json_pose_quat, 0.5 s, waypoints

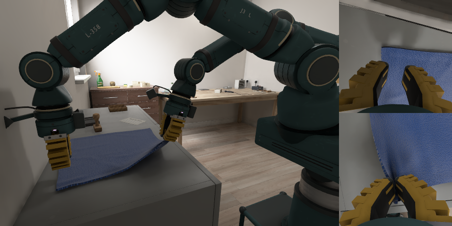R 204 509 917, 0 34 -94, 100 2 0, 3. L 186 777 908, 0 0 -100, 100 8 0, 23. Camera -236 679 1107, 90 -36 -25, -37 -93 0
{"right": {"position": [0.204, 0.509, 0.917], "rotation": [0.123, -0.691, -0.702, -0.122], "gripper": 0.003}, "left": {"position": [0.186, 0.777, 0.908], "rotation": [0.001, 0.677, 0.736, 0.000], "gripper": 0.023}}

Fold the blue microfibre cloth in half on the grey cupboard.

{"right": {"position": [0.204, 0.510, 0.917], "gripper": 0.005}, "left": {"position": [0.174, 0.775, 0.861], "rotation": [0.001, 0.664, 0.748, 0.000], "gripper": 0.043}}
